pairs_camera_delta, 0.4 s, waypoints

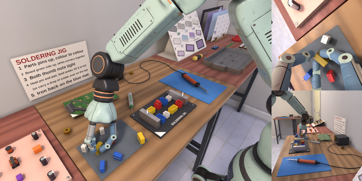R -121 175 493, -16 98 13, 33 -7 94, 15, tips 0 -14 146, 14 8 146, -14 7 146. Base. Camera 1269, -2 -83 -56

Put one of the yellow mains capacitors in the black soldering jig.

position x=+0 y=-9 z=-6 grip=-15 thumb thumb_x=+0 thumb_y=+0 thumb_z=+0 index index_x=-3 index_y=-1 index_z=-1 middle middle_x=+3 middle_y=-1 middle_z=-1 | base forward=+0 left=+0 turn_left=+0.0
